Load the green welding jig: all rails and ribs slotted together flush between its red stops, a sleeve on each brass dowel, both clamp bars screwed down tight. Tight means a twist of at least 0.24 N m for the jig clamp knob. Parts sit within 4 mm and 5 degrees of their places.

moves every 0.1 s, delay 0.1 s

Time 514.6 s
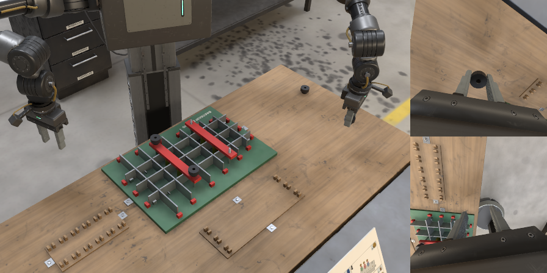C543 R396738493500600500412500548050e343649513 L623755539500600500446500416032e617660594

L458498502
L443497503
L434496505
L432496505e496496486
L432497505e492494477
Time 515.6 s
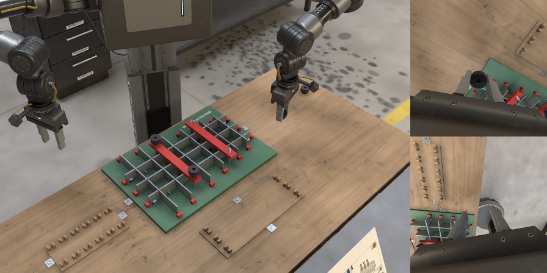C543 R396738493500600500412500548050e343649513 L562752543500600500446500416032e608658573

L432497505e459496444
L432497505e453498444
L432497506e443497444
L432497508
L432497510
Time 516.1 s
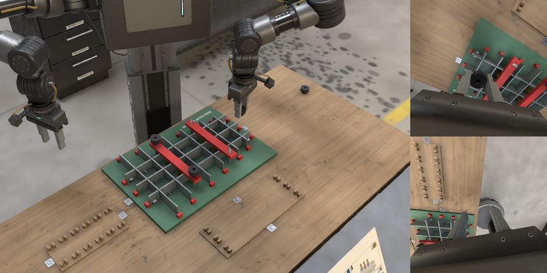C543 R396738493500600500412500548050e343649513 L528751546500600500446500416032e582656544

L433497511e423488458
L437497513e421484466
L442499515e426491475
L453504514
L465510512
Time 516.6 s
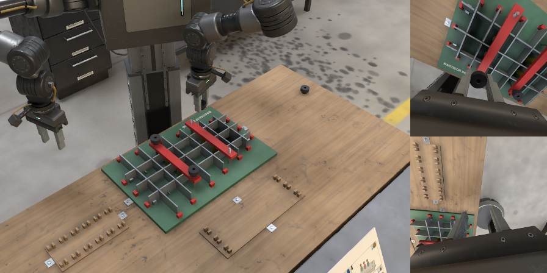C543 R396738493500600500412500548050e343649513 L498751552501600500446500416032e546653528

L480512507
L492511503
L499507500
hold
hold
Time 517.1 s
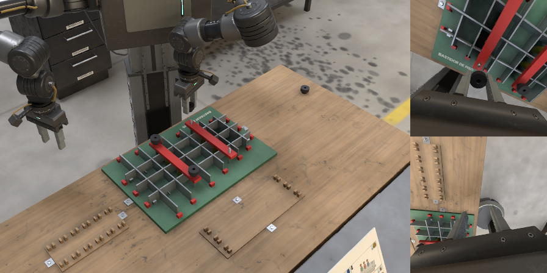C543 R396738493500600500412500548050e343649513 L492755554500600500446500416032e539658527

hold
hold
hold
L502508499
L503517498
L503522498
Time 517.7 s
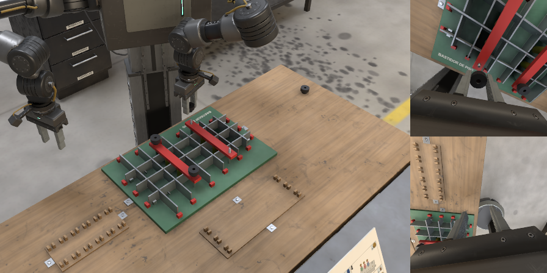C543 R396738493500600500412500548050e343649513 L493757554500600500446500416032e540661526

L503521498
L502518498
L501514499499500500500
L500511500
L500508500
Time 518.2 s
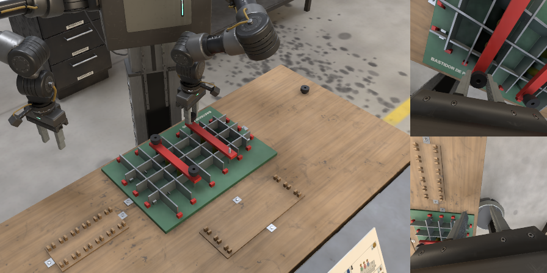C543 R396738493500600500412500548050e343649513 L494766553500600500446500416032e541670526

L500505500
hold
hold
L500502500500500500512
hold
hold
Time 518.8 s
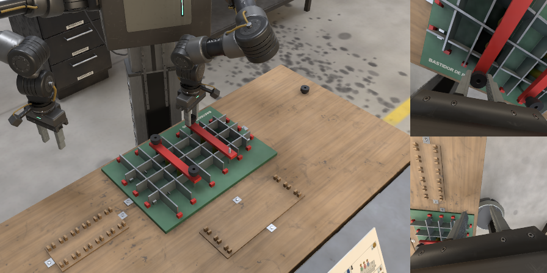C543 R396738493500600500412500548050e343649513 L494768553500600500446500416034e540671526

hold
L500493500
L501482500
L512473499500500500506
L531471497e535468508
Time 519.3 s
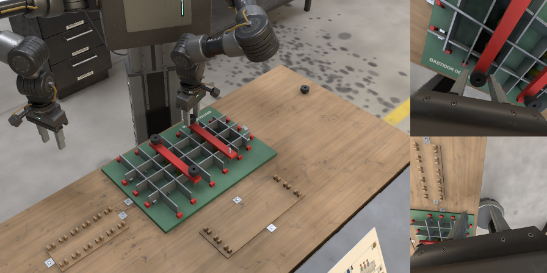C543 R396738493500600500412500548050e343649513 L494764553500600500446500416050e542665527

L551477495e560471516
L563488494
L568497494
L569500494
L568500494
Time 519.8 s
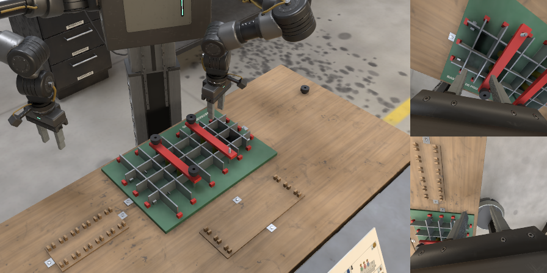C543 R396738493500600500412500548050e343649513 L522756550500600500446500416050e578658541

L568500494e568497556
L569500496e560496560
L569500500
L568500509
L566500518
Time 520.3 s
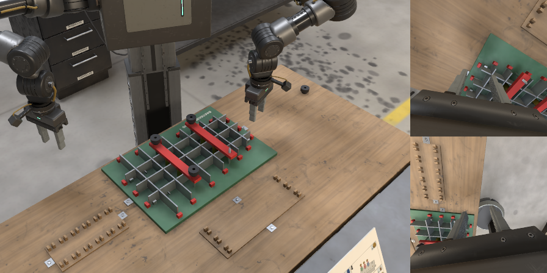C543 R396738493500600500412500548050e342649513 L556756548500600500446500416050e607657572

L561500530
L554500539e527505575
L546500549e521507579
L539499556
L531500561
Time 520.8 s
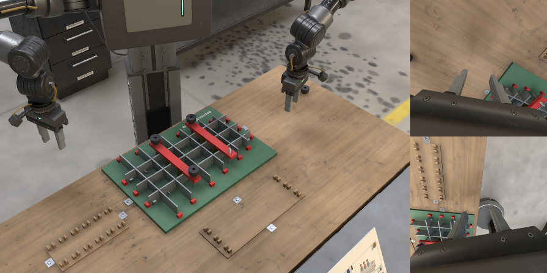C543 R396738493500600500412500548050e343649513 L584756567500600500446500416050e621661612

L526500563
L523501565
Re500499500 L522501565e479520589
L522501565e473503582
Re500499500 L524500564e469484573
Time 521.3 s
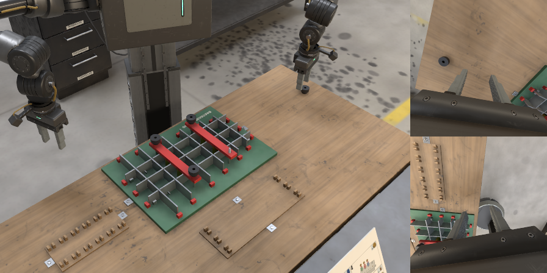C543 R396738493500600500412500548050e343649513 L596757598499600499446499416050e614671657

L521503556e471477557
L515509542e478477536
L510514526e489484516
L506515513e496493506
L503510504
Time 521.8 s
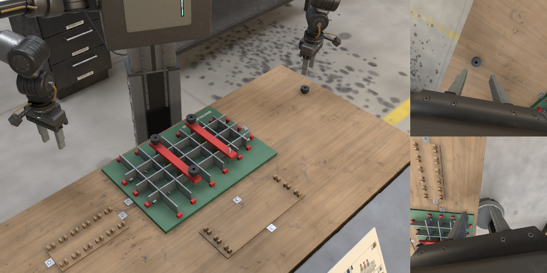C543 R396738493500600500412500548050e343649513 L604760620500600500446500416050e605663674

hold
hold
hold
L499500499
hold
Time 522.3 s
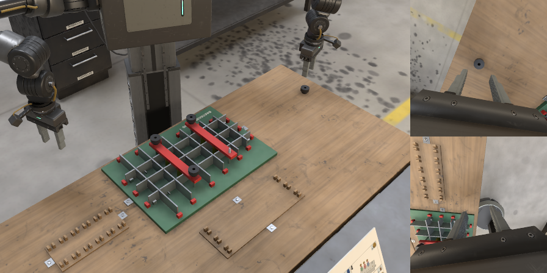C543 R396738493500600500412500548050e343648513 L604762621500600500446500416050e605663674

L500506499
L500517500
L500529499
L500538499
L500540499
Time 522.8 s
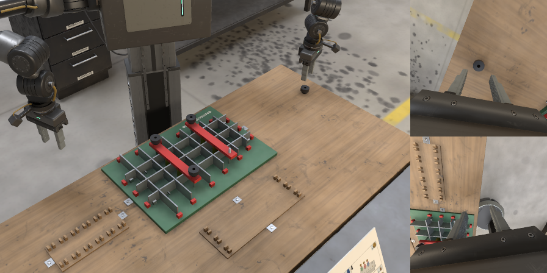C543 R396738493500600500412500548050e343648513 L604771620500600500446500416050e608665668

L501534500
L501525500
L500517501
L499510501
hold
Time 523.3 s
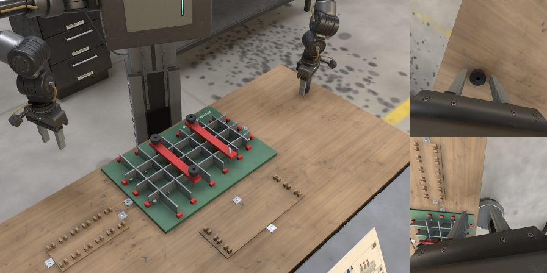C543 R396738493500600500412500548050e343648513 L604785620500600500446500416050e612668660

L500501499
hold
L500500500500500500460
L500500500500500500460
L500500500500500500460
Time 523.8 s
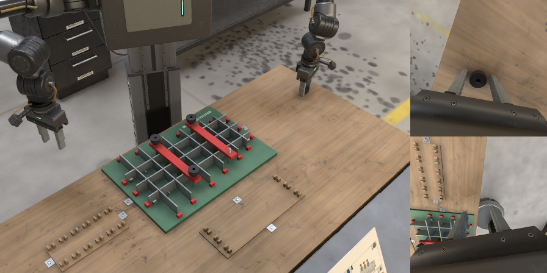C543 R396738493500600500412500548050e343648513 L604786620500600500446500416045e613668660

L500500500500500500462
hold
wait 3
R509501506 L499489500
R519503512500499500500 L499476500
R535505522500497500500 L500458500
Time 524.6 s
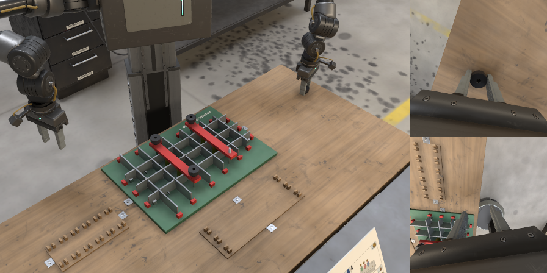C543 R398738494500600500412500548050e345648511 L604783620500600500446500416033e611667663

R547507529500496500500 L499445498
R554508534500496500500 L496440489500496500500
R556509535500497500500e563498470 L492447477501490501500
R556509534500497500500 L486466459501483501500
R556509534500496500500 L480484444501477500500
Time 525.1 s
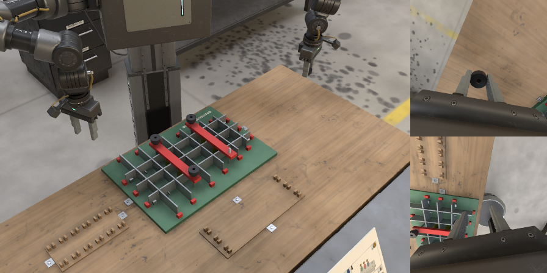C543 R422742509500600499410500543050e373648497 L602757614500600499454499411033e609662666

R556508533501496499500 L477495437501475500500
R557509534501496499500e581505490 L475497436500474500500
R555509534501497500500 L472497438500474500500
R555508536500496500500 L468496440500473500500
R555508535500496499500 L465497443500473501500e505506417
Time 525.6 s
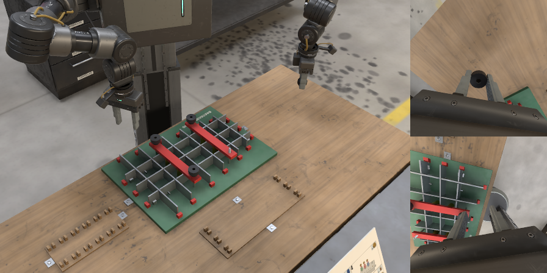C543 R450747526499600500407499537050e413651492 L590754584500600500495500400033e621671628

R556508534500496499500 L462496444500472501500e498493416
R555508534500496499500 L460495446500472500500
R554508535500496500500 L455496449500472500500
R551508533500497500500 L453497453500472500500
R548509530500497499500e550508527 L453496454499472500500e465460421
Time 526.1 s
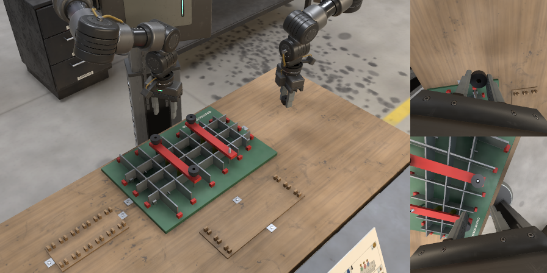C543 R478751544499600500405499531050e447656503 L570753557500600500542500409033e615670586

R539512524500497499500 L451496455499472500500e459449424
R528516517 L451494455500471500500e454460432
R514516510 L446495455500471501500e453486441
R505512503 L448495456500473501500
R502507501 L451497458500474500500
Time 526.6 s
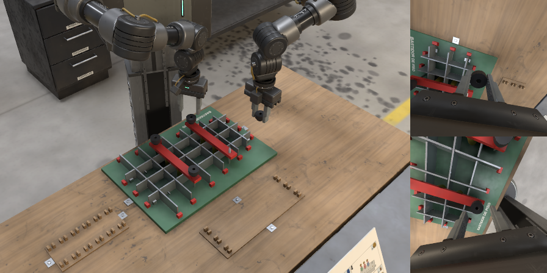C543 R493757553500600500404500528050e460662511 L545751534500600500580500439033e593656553

L455499463500476500500
L463503469499480500500
L471508476499484500500
L484512487499491500500
L494511495
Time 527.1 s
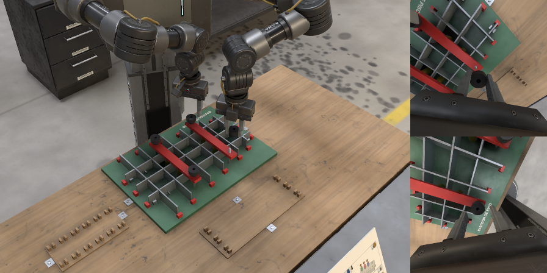C543 R493759553500600500404500528050e460662511 L526753518500600500596500471032e576659540

L500507499
Le500500500
hold
L499499500500499500500
hold
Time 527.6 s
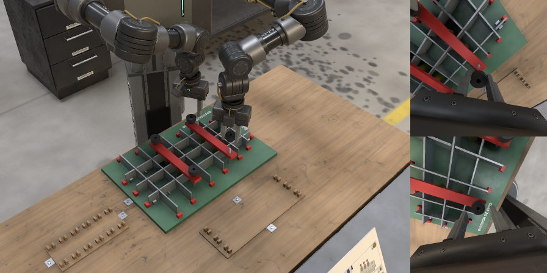C543 R493759553500600500404500528050e460662511 L525755517500600500596500472032e576660539

hold
hold
hold
hold
hold
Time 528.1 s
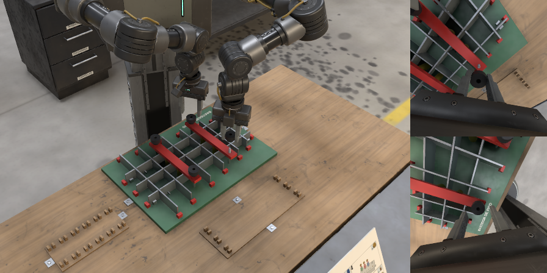C543 R493759553500600500404500528050e460662511 L525755517500600500596500473032e576660539

L500500500
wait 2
R500501500500494500500 L500508501
R500504500500487500500 L500517502
R500508499500476500500 L500523502
R501511499500469500500 L501521501
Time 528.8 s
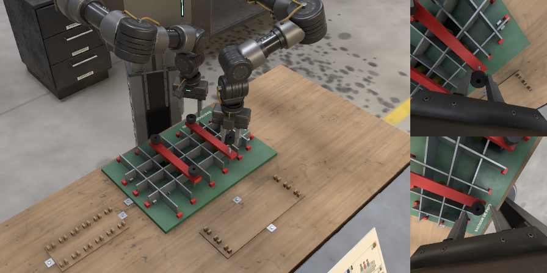C543 R493760553500600500401500511050e460663511 L525761518500600500596500473032e575665539

R500513499500465500500 L500518501
R500513500500466500500e501511500 L500514501
R500511500500472500500e499517499 L500510501
R500510501500478500500 L500508500
R499507500500485500500 L500505500
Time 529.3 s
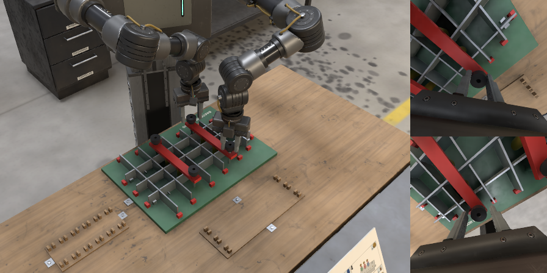C543 R494766553500600500408500460050e461668511 L526768518500600500596500473032e575670539

R499504500500491500460
R500501500500496500460
R500501500500499500460
R500500500500500500461
hold
